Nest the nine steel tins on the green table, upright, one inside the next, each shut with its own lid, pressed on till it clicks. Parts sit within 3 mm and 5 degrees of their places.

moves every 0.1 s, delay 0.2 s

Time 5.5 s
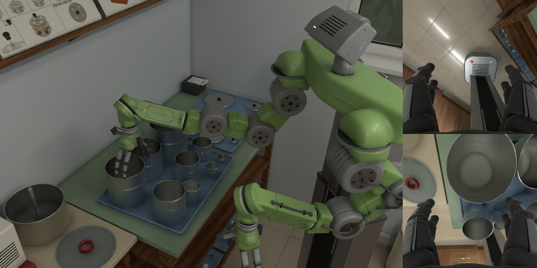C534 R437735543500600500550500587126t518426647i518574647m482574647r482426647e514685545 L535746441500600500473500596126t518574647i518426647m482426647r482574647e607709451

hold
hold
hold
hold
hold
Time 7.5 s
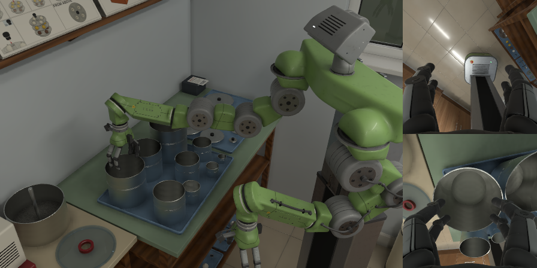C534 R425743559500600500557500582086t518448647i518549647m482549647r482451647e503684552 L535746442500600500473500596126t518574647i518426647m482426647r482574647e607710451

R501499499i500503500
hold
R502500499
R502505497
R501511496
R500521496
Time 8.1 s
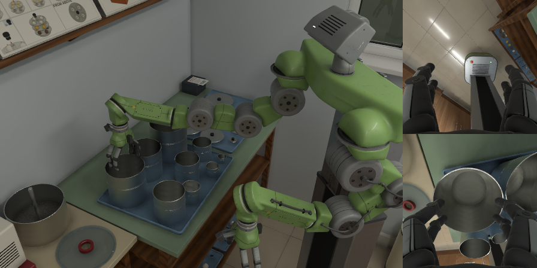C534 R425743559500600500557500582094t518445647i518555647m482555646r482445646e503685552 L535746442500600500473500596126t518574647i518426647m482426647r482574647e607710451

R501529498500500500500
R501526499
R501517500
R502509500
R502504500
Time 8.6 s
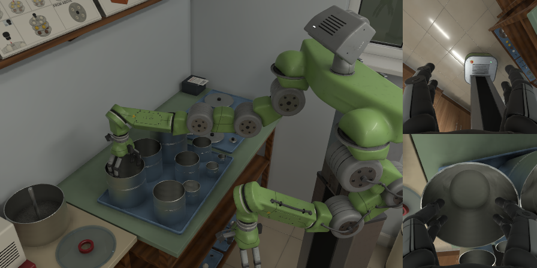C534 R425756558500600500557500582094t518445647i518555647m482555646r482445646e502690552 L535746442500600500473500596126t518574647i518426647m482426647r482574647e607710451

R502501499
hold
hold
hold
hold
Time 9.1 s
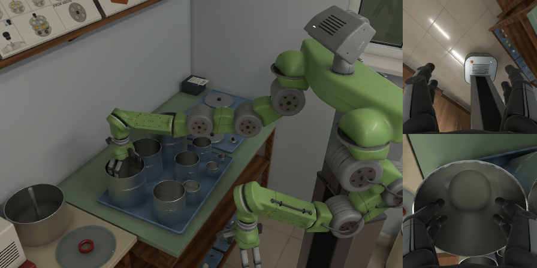C534 R425758558500600500557500582094t518445647i518555647m482555646r482445646e502691552 L535746442500600500473500596126t518574647i518426647m482426647r482574647e607710451

hold
R503498499
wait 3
R502498500
Rt500494500i500506500m500505500r500495500
Rt500499501i500505500
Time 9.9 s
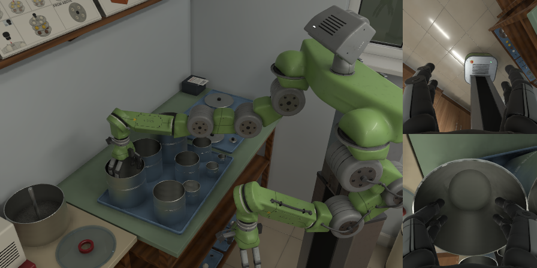C534 R425758558500600500557500582094t518445647i518555647m482555646r482445646e503691552 L535746442500600500473500596126t518574647i518426647m482426647r482574647e607710451

Rt500495500i500508499m500507499r500493499
Rt500495500i500507499m500507499r500493499
Rt500494500
Rt500495500i500506499m500506499r500494499
Rt500495500i500507499m500507499r500493499
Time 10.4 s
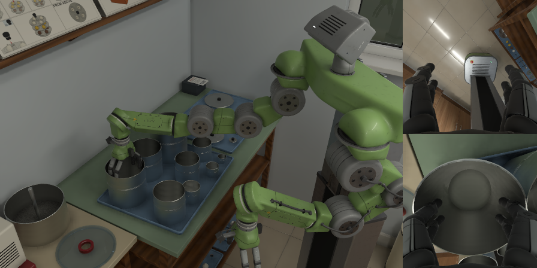C534 R426758558500600500557500582109t518438647i518563646m482561646r482439646e503691552 L535746442500600500473500596126t518574647i518426647m482426647r482574647e607710451

Rt500495499i500508498m500508498r500491498
Rt500494499i500510497m500510497r500489497
Ri500512496m500512497r500487496
Rt500493498i500514495m500513496r500486496
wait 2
R502498500
R502496500500500500500
R502491500
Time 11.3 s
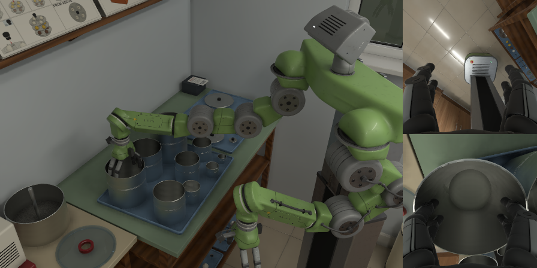C534 R426757558500600500557500582116t518434647i518566647m482564647r482437647e503691552 L535746442500600500473500596126t518574647i518426647m482426647r482574647e607710451

R501483499
R501472499
R502460499
R502452499
R502450499
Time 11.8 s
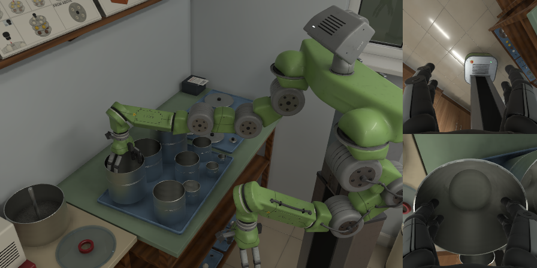C534 R426747558500600500557500582117t518434647i518566647m482564647r482437648e503687552 L535746442500600500473500596126t518574647i518426647m482426647r482574647e607710451

R502455499
R501462500e495481500
R501473500
R501483499
R502491499
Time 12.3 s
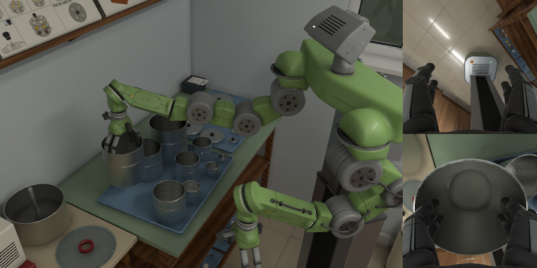C534 R425726558500600500557500582117t518434647i518566647m482564647r482437648e502676552 L535746442500600500473500596126t518574647i518426647m482426647r482574647e607710451

hold
hold
hold
R502496499e499497500 L502497499e499496500
R502489499e499490500 L501491499e499489500
R502481499e499482500 L501483500e499483500
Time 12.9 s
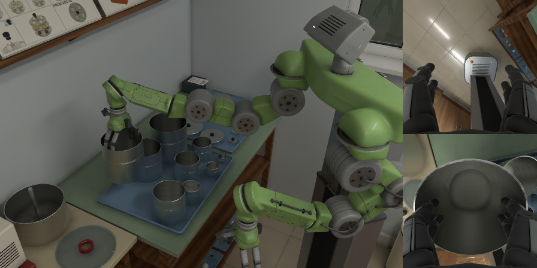C534 R425724558500600500557500582117t518434647i518566647m482564647r482437648e502675552 L535746442500600500473500596126t518574647i518426647m482426647r482574647e607709451

R502476499e499478500 L502479500e498480500
R503477499e499479500 L502480499e499480500
R503484500e499485500 L502485499e499485500
R502493500
R501497499
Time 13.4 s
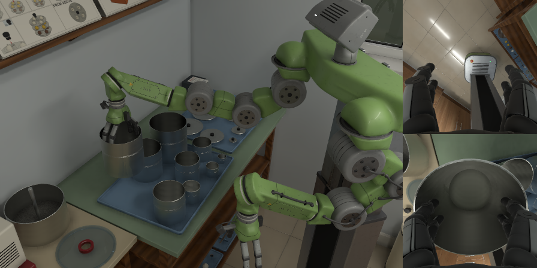C534 R426715558500600500557500582117t518434647i518566647m482564647r482437648e502665552 L535736442500600500473500596126t518574647i518426647m482426647r482574647e607699451

hold
hold
hold
R506496505500501500500
R509495513500503500500
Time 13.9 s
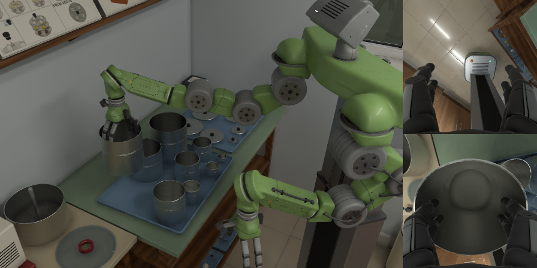C534 R425714558500600500557500582117t518434647i518566647m482564647r482437648e502665552 L535736442500600500473500596126t518574647i518426647m482426647r482574647e607699451

R514493524500506500500
R519492534500508500500
R524490543500509500500
R526489548500510500500
R527488549500511499500
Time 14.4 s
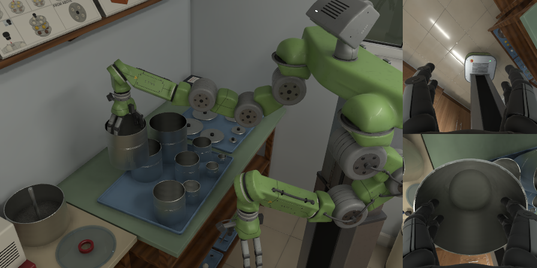C534 R432712570500600499565501576117t518434647i518566647m482564647r482437648e508666559 L535736441500600500473500596126t518574647i518426647m482426647r482574647e607699451

R527488549500511499500
R527488549501511499500
R527488549501511500500e511499523
R527489549500511500500
R526489548500510499500
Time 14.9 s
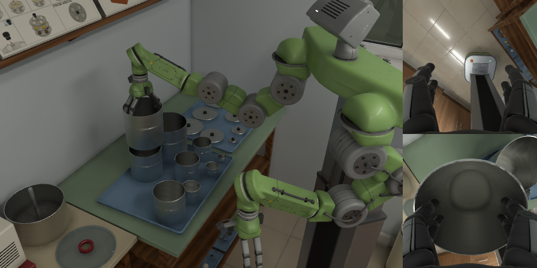C534 R445707598500600500579500561117t518434647i518566647m482565647r482437648e516665572 L535736442500600500473500596126t518574647i518426647m482426647r482574647e607699451

R523489542501509499500
R519491533501507500500
R513493522500505500500
R508495513500503500500
R505496505501502500500
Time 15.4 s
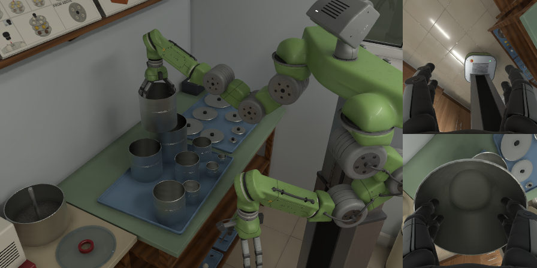C534 R457702621500600499588500547117t518434647i518566647m482565647r482437648e520662582 L535736442500600500473500596126t518574647i518426647m482426647r482574647e607699451

R503497500
hold
hold
R504497505500501500500
R508496512500502500500
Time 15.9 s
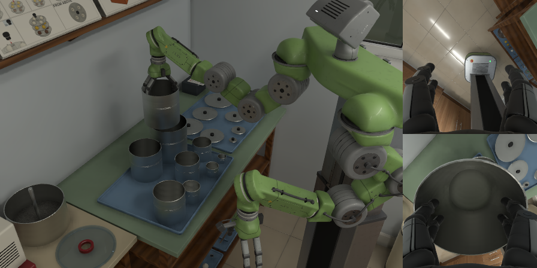C534 R458702623500600500589500545117t518434647i518566647m482565647r482437648e520662583 L535736442500600500473500596126t518574647i518426647m482426647r482574647e607699451

R511498519500504500500
R513502523500506501500
R511511519500505501500
R508519511
R505521504501501500500
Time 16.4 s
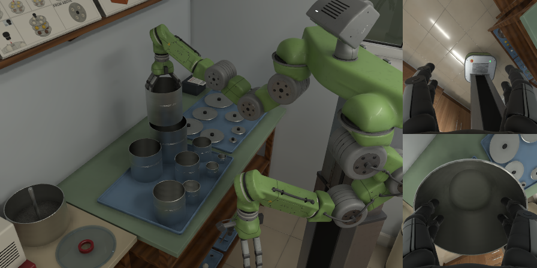C534 R462703632500600499592501539117t518434647i518566647m482565647r482437648e522663588 L535736442500600500473500596126t518574647i518426647m482426647r482574647e607699451

R503520500
R502523498
R501527499
R501532499
R502536499
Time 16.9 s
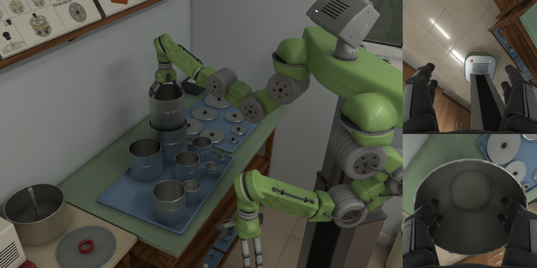C534 R463716634500600500593500537117t518434647i518566647m482565647r482437648e523673588 L535736441500600500473500596126t518574647i518426647m482426647r482574647e607699451

R502538500
R502538499
R502537499
R502537499
R501535499
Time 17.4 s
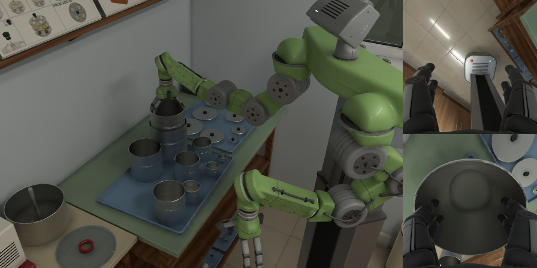C534 R463738634500600500593500537117t518434647i518566647m482565647r482437648e524686587 L535736442500600500473500596126t518574647i518426647m482426647r482574647e607699451

R501532499
R501522499
R502513499
R502506499
R502503499
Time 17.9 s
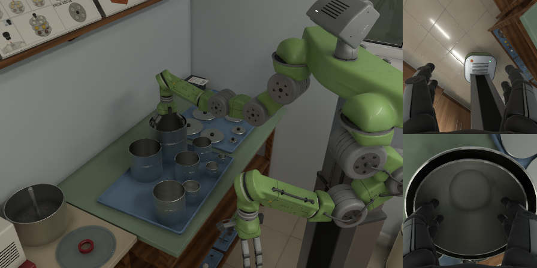C534 R463755634500600500593500537117t518434647i518566647m482565647r482437648e525693587 L535736442500600500473500596126t518574647i518426647m482426647r482574647e607699451

hold
hold
hold
Rt500507501i500490502m500490502r500508501
Rm500489502
hold
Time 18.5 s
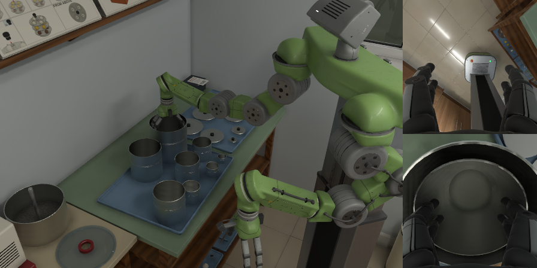C534 R463757634500600500593500537116t518434647i518566647m482565647r482437648e525693587 L535736442500600500473500596126t518574647i518426647m482426647r482574647e607699451

R501500499r500504500
Ri500498500r500502500
hold
hold
hold
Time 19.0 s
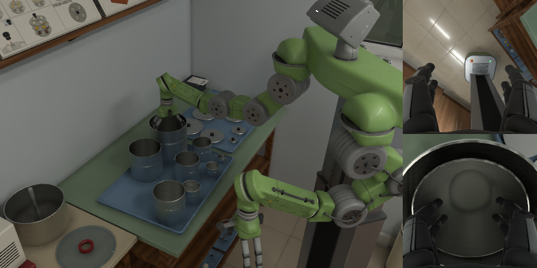C534 R463757634500600500593500537099t518441648i518556648m482554649r482445648e525694586 L535736442500600500473500596126t518574647i518426647m482426647r482574647e607699451

hold
R501492500t500503498i500503498m500504498r500498498
R501484500t500509498i500497498m500499498r500503498
R502472500t500513499i500493499m500494499r500508499
R502462498t500511499i500490499m500491499r500511499
R500458496t500507500i500489500m500490500r500512500
R498462493499499500500t500504500i500489500m500489500r500505500
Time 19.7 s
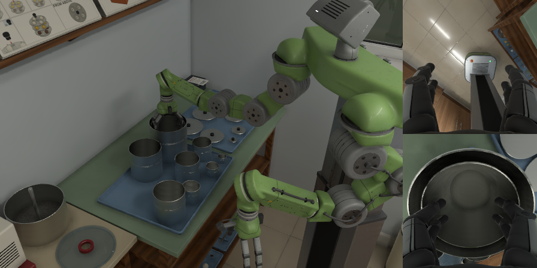C534 R463749634499600500593500537084t518452647i518552647m482551647r482450647e525690587 L535736442500600500473500596126t518574647i518426647m482426647r482574647e607699451

R493472486499497499500t500503500i500495500m500495500r500505500
R488482479500495499500t500504500i500496500m500496500
R481494467500492500500t500502500i500489499m500489499r500512499
R476502458500490500500t500501500i500498500m500498500r500501500
R472506451500489500500t500506499i500494499m500494499r500506499
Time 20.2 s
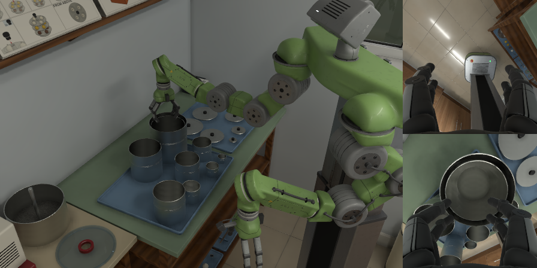C534 R459734627500600500590500543065t518459647i518540647m482540647r482460646e521684582 L535736442500600500473500596126t518574647i518426647m482426647r482574647e607699451

R471507449500488500500t500501500i500504500m500504500r500496500
R475509455500489500500m500503500
R481511465500492500500r500496501
R488517476499495501500
R493521485500497501500
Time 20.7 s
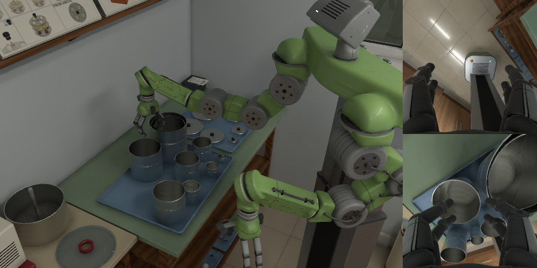C534 R444738602501600500580499560061t518461646i518538646m482538647r482462646e514686571 L535736441500600500473500596126t518574647i518426647m482426647r482574647e607699451

R497519492500498501500
R500513497
R501507499
R502503499
R501500499
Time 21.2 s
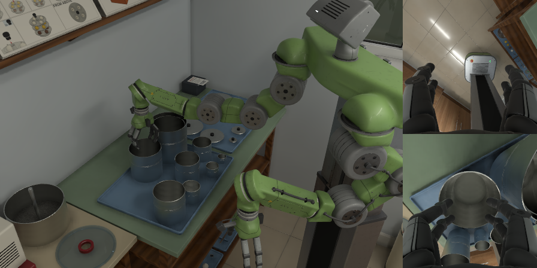C534 R441748597500600500577500564062t518461647i518539646m482539647r482461647e513689570 L535736442500600500473500596126t518574647i518426647m482426647r482574647e607699451

hold
hold
R502505500
R502512500
R502521500
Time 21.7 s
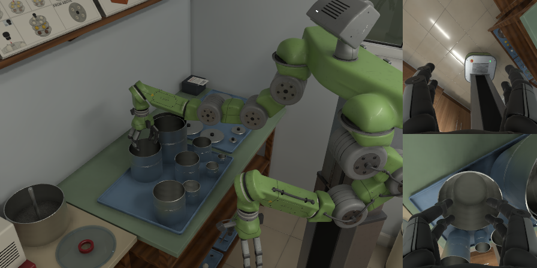C534 R441750596500600500577500564062t518461647i518539646m482539647r482461647e513690570 L535736442500600500473500596126t518574647i518426647m482426647r482574647e607699451

R501527499
R501524499
R501516499
R501508499
R502503499
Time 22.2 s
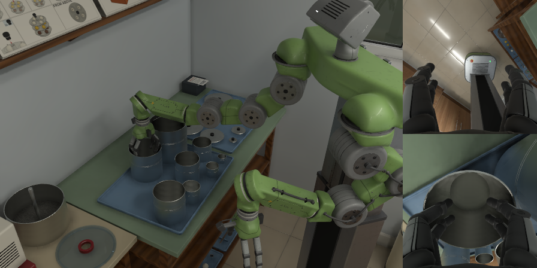C534 R441762597500600500577500564062t518461647i518539646m482539647r482461647e513693570 L535736442500600500473500596126t518574647i518426647m482426647r482574647e607699451

R502500499
hold
hold
Rt500488500i500510500m500511500r500490500
Rt500489501i500513500m500514500r500486500
Rt500494501i500508500m500509500r500491500
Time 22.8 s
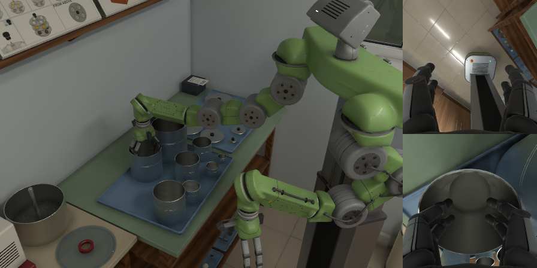C534 R441763596500600500577500564063t518460647i518539646m482539647r482461647e513694570 L535736442500600500473500596126t518574647i518426647m482426647r482574647e607699451

Rt500497502i500506501m500506501r500494501
Rt500497501i500506500m500507500r500492500
Rt500495501i500507500m500509500r500489499
Rt500494501i500509500m500511499r500486498
Rt500495501i500510499m500513498
Rt500494500i500512498m500514497
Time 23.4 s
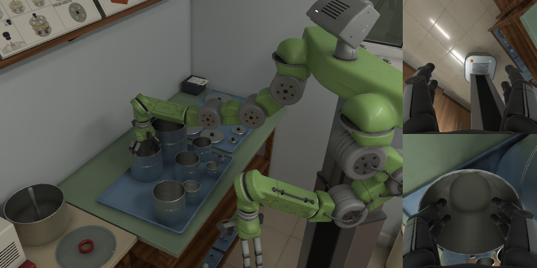C534 R441763596500600500577500564087t518447649i518549648m482550648r482452648e513694570 L535736442500600500473500596126t518574647i518426647m482426647r482574647e607699451

Rt500493500i500514498r500486498
hold
Rt501489498i500508499m500509499r500488498
Rt501484496i500511499m500510499r500486498
R501497500t501479493i500514497m500513498
R501495499t502479492i500514497m500514497r500486497
R501489499t502479492i500514497m500514497r500486497
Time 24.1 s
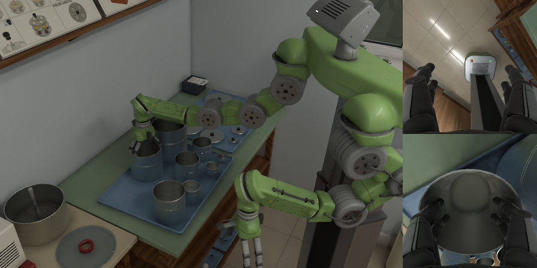C534 R441763597500600500577500564093t518442650i518551650m482550649r482448649e513694570 L535736442500600500473500596126t518574647i518426647m482426647r482574647e607699451

R501480499r500486497
R501466499
R502454499
R502445499
R502442500
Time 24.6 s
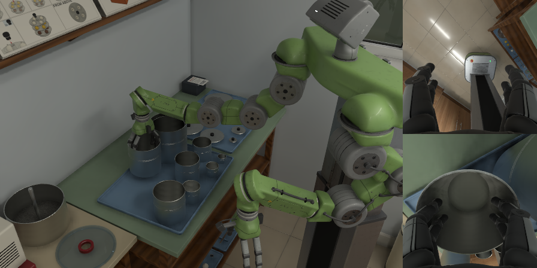C534 R440750596499600500577500564093t519440649i518549650m482548650r482445649e514690569 L535736442500600500473500596126t518574647i518426647m482426647r482574647e607699451

R501440500
R501441499
R502444500
R504449503500501499500
R508460509500503499500
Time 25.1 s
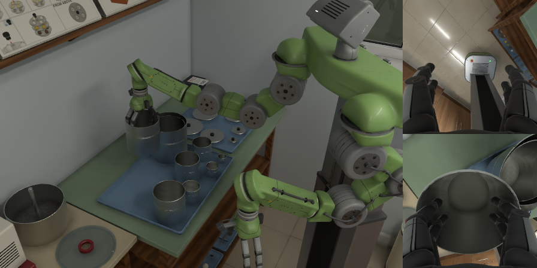C534 R441719597499600500577500564093t519440649i518549650m482548650r482445649e512675570 L535736442500600500473500596126t518574647i518426647m482426647r482574647e607699451

R512471517500504500500
R519483529500506500500
R524491538500509500500
R528495544500511500500
R530497546500511500500
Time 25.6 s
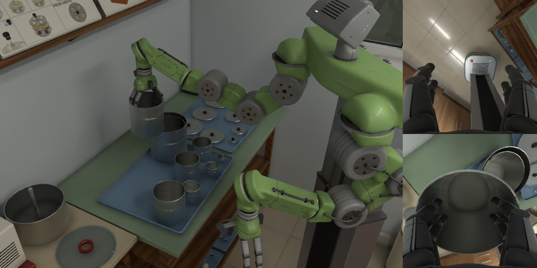C534 R448706609500600500583500556093t519440649i518549650m482548650r482445649e515666576 L535736442500600500473500596126t518574647i518426647m482426647r482574647e607699451

R529499544500510500500
R526501539500509500500
R520508529500507500500
R514514519500505499500
R508515510501503499500
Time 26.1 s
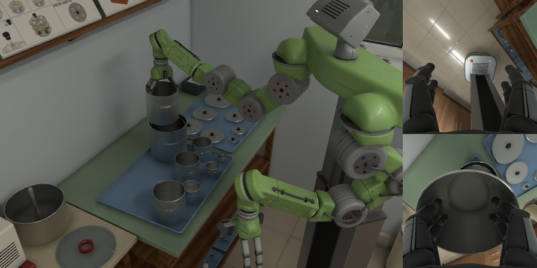C534 R461708632499600499592501540093t519440649i518549650m482548650r482445649e521667587 L535736442500600500473500596126t518574647i518426647m482426647r482574647e607699451

R504511504
R503506500
hold
hold
hold
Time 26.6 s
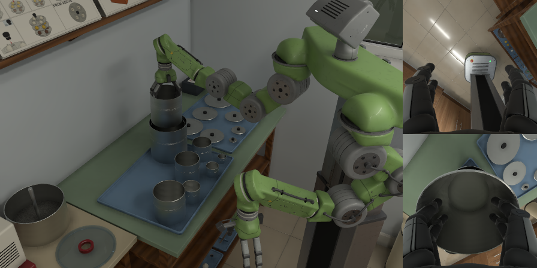C534 R463714635500600500593500537093t519440649i518549650m482548650r482445649e522671589 L535736442500600500473500596126t518574647i518426647m482426647r482574647e607699451

R503502499
R504508499499500499500
R503513499
R501516499500500499500
R501520499
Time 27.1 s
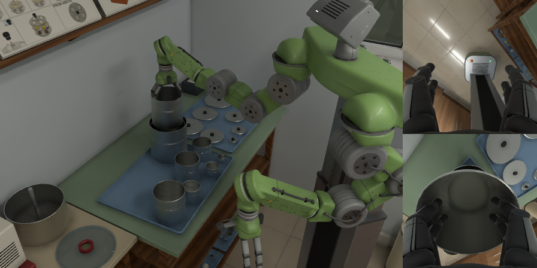C534 R464718635501600499593499537093t519440649i518549650m482548650r482445649e523673589 L535736442500600500473500596126t518574647i518426647m482426647r482574647e607699451

R502523498
R502528499
R502533499
R502536499
R502536499
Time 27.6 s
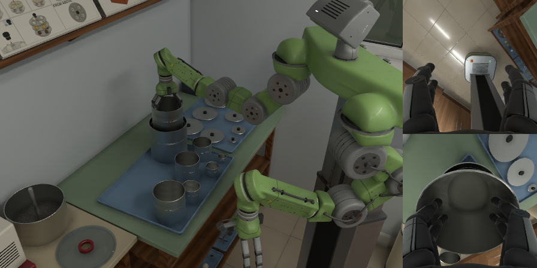C534 R464733635502600499593498537093t519440649i518549650m482548650r482445649e523682588 L535736442500600500473500596126t518574647i518426647m482426647r482574647e607699451

R501537500
R501535500
R502533499
R502529499
R501520499
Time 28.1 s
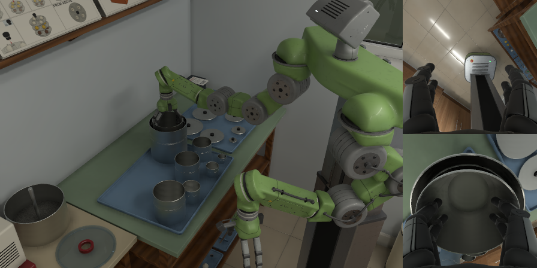C534 R464754635503600499593498537093t519440649i518549650m482548650r482445649e524692588 L535736442500600500473500596126t518574647i518426647m482426647r482574647e607699451

R501511499
R501505499
R502502499
R502500499
hold
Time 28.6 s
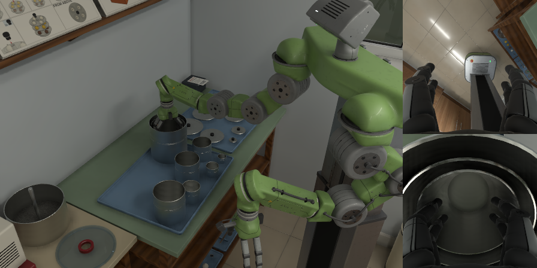C534 R464761635502600499593498537093t519440649i518549650m482548650r482445649e524694588 L535736442500600500473500596126t518574647i518426647m482426647r482574647e607699451

hold
Rt500509500i500491499m500491499r500510500
Rt500510500m500490499r500512500
Rm500492500r500511501
R501499500i500496500m500496500
Rt500501500m500498500
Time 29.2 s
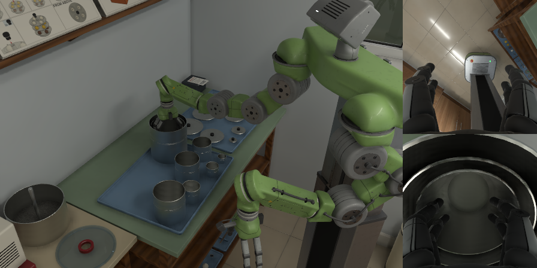C534 R464761635502600499593498537079t519448648i518542649m482541649r482454649e524694588 L535736442500600500473500596126t518574647i518426647m482426647r482574647e607699451

hold
hold
R501499499
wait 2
R502492499t500503498i500497498m500495498r500491497
R502483499t500509498i500491498m500490498r500496497
R501469499t500512498i500487498m500493498r500502497
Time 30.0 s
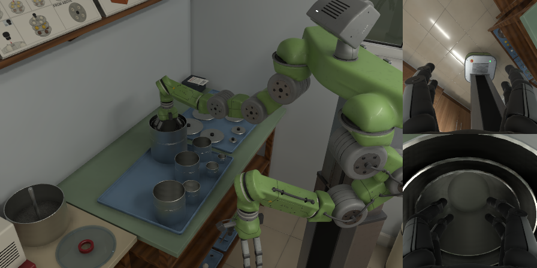C534 R464761635502600499593498537074t519450648i518540649m482538649r482457650e524694587 L535736442500600500473500596126t518574647i518426647m482426647r482574647e607699451

R501457499t500512499i500494499m500494499r500508498
R501452498t500512500i500494500m500494500r500511500
R501454495500499500500t500512500r500512500
R499464487500497500500t500504500i500497500m500497500r500512500
R497477477499494500500t500505500r500511500
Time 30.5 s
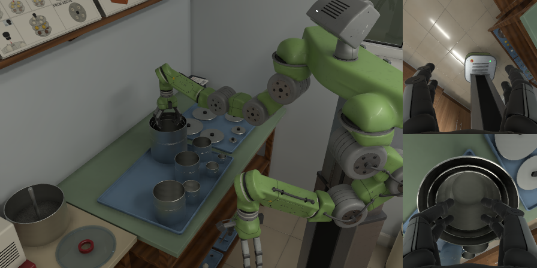C534 R464742635501600500593499537044t519468646i518528647m482527647r482462647e524687587 L535736442500600500473500596126t518574647i518426647m482426647r482574647e607699451

R495489464499491500500i500495499m500495499r500503500
R493498452500488500500t500508499i500488497m500488497r500508498
R493504441500486500500t500501500i500499500m500499500r500502500
R494505434499485500500i500504501m500505501
R496506431499484500500
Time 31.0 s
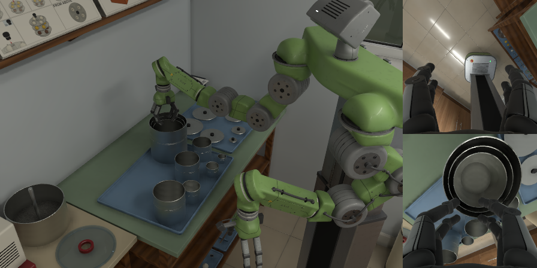C534 R461734617500600500586500552027t519477646i518519645m482519645r482475646e526689575 L535736442500600500473500596126t518574647i518426647m482426647r482574647e607699451

R498506431499485500500
R501507431499486500500m500501500
R504507431499486500500
R508507431499486499500
R511506432500486499500
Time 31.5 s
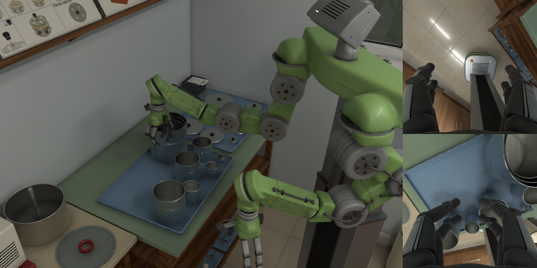C534 R459738579500600500568500574034t519475646i518525647m482525647r482474647e532696557 L535736442500600500473500596126t518574647i518426647m482426647r482574647e607699451

R515506433500486500500
R519507436499487500500
R520508445499489500500
R518511457499491500500
R513517470499493500500
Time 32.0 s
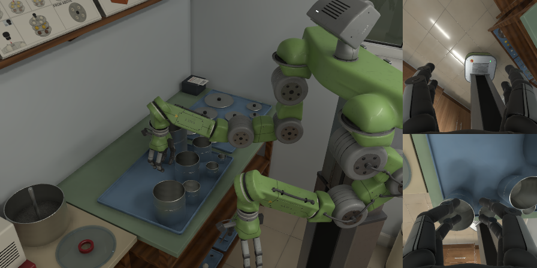C534 R467742544500600501547500588034t519475646i518525647m482525647r482474647e542701544 L535736441500600500473500596126t518574647i518426647m482426647r482574647e607699451

R509523481499495499500
R505521491
R502515497
R502509499
R502504500
